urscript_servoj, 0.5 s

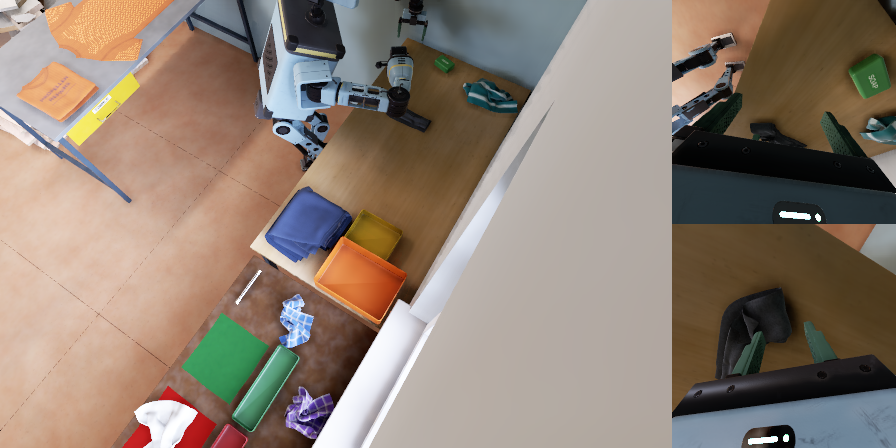R joints 109 25 -97 105 84 -82 86, 444 -72 91, -1 0 -100, 10 100 0, 55. L joints 112 30 -86 76 101 -87 -67, 574 149 181, -9 -23 -97, 93 -38 0, 110. Torso joints 437. Base. Camera -30 -1452 1725, 4 39 -92, 99 -17 -3
servoj([1.8955, 0.4436, -1.6954, 1.8395, 1.4649, -1.4337, 1.5041]) # right
rq_move(127) # right
servoj([1.9536, 0.5302, -1.5040, 1.3266, 1.7665, -1.5214, -1.1643]) # left
rq_move(0) # left
set_torso([0.437])
set_base([0.000, 0.000, 0.0000])

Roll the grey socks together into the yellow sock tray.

servoj([1.8843, 0.3656, -1.7509, 1.7789, 1.4419, -1.5010, 1.5311]) # right
rq_move(142) # right
